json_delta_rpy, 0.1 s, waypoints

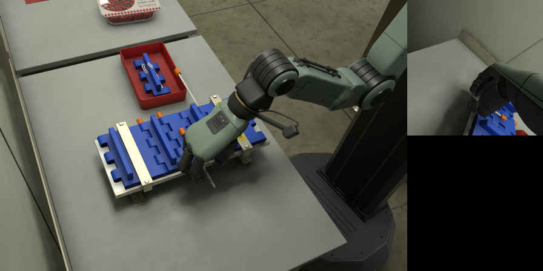R 644 -43 84, 0 -6 -100, 100 -7 0, 24, tips 19 34 149, 31 77 150, 8 78 149, -13 48 79. Camera 968 328 822, -39 -48 -78, -83 55 8

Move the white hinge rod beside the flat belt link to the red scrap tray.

{"arm": {"position": {"x": 0.3, "y": 0.0, "z": 0.4}, "thumb": {"thumb_x": 0.2, "thumb_y": 0.4, "thumb_z": -0.4}, "index": {"index_x": 0.0, "index_y": -0.5, "index_z": 0.0}, "middle": {"middle_x": 0.0, "middle_y": 0.3, "middle_z": 0.0}, "ring": {"ring_x": 0.0, "ring_y": 0.2, "ring_z": -0.6}}}
